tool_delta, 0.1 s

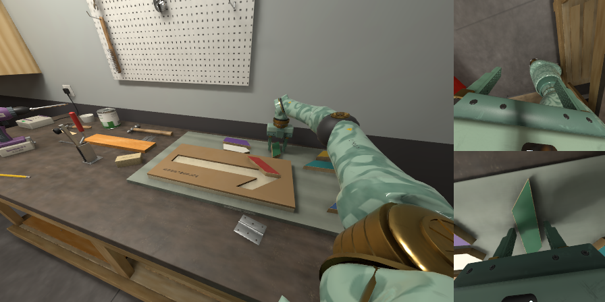R 245 377 647, 2 100 -1, 98 -2 -22, 57. L -421 202 -105, 0 100 0, 73 0 68, 110. Base. Head -43 31. Camera 416, 0 52 85, 100 0 0

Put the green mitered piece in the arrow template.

R499500500500500500460 B500500500
